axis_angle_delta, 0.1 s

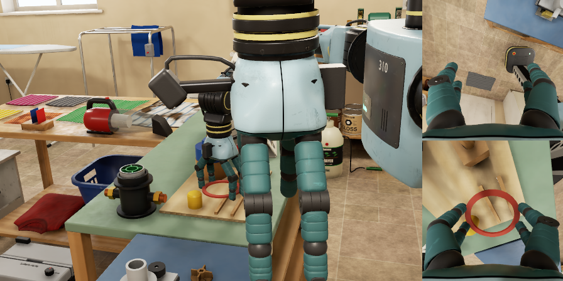R 398 -255 61, 0 0 -100, -73 68 0, 83, tips 19 -50 131, 19 49 132, -19 50 132, -19 -50 131. L 345 453 360, 0 0 -100, 0 -100 0, 112, tips 19 66 131, 19 -66 131, -19 -66 131, -19 66 131. Base. Camera 383 790 548, 3 -94 -33, -100 -1 -5

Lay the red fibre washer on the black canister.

right position: 5.5 -0.3 3.6; rotation: -0.02 0.06 1.00 1.0; gripper: 6.9; thumb: 0.0 0.8 0.1; index: 0.0 -1.3 0.1; middle: 0.0 -1.4 0.1; ring: 0.0 1.3 0.1
left position: 0.0 0.0 0.0; rotation: -0.94 0.35 0.03 0.1
base: 0.0 0.0 0.0
